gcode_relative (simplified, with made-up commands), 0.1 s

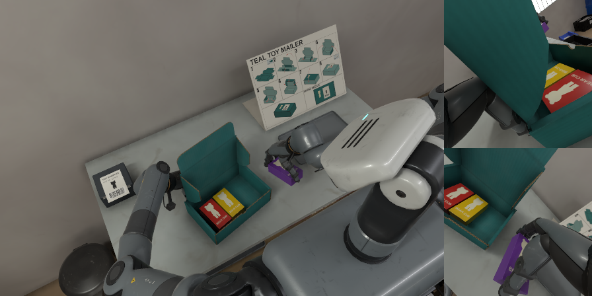R 458 -170 125, -20 -4 -98, 96 20 -20, 96, tips 17 -23 117, 29 102 125, 6 96 125, -17 96 121. L 575 83 55, -3 -28 -96, -21 94 -27, 85, tips 17 4 124, 28 -97 125, 6 -97 125, -13 -41 67. Base. Camera -31 251 1074, 56 -25 -79, -48 -87 -7

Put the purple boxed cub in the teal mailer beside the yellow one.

T1 G91 G1 X-9.6 Y24.8 Z0.7 A-1.0 B0.1 C0.2 S90.2
